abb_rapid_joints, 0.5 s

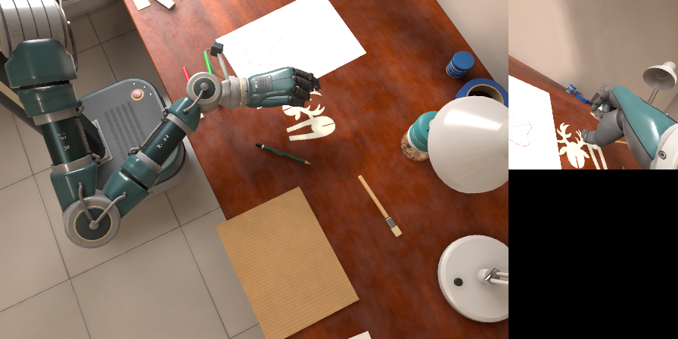R joints -27 56 9 130 -23 -50 78, 489 -379 814, 67 -25 -70, 66 -25 71, 28, tips 15 17 125, 15 75 126, 6 44 75, -10 40 66, -21 39 60. Torso joints 543. Camera 214 -717 1650, 11 26 -96, 90 -44 -1
MoveAbsJ [-26.7,56.4,9.2,129.6,-22.8,-49.6,78.4], vmax, fine, tool0;
g_MoveTo 27.5;
Set_thumb [15.3,16.7,124.7];
Set_index [15.5,74.6,125.5];
Set_middle [6.0,43.8,74.5];
Set_ring [-9.7,39.8,66.2];
Set_little [-21.5,38.9,59.9];
Set_torso [543.4];

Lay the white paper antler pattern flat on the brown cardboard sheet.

MoveAbsJ [-26.4,54.7,7.7,128.2,-25.3,-48.1,79.0], vmax, fine, tool0;
g_MoveTo 7.5;
Set_thumb [15.7,28.6,123.8];
Set_index [16.1,60.5,124.6];
Set_middle [6.0,44.0,74.7];
Set_ring [-9.7,40.8,65.7];
Set_little [-21.3,38.9,59.8];
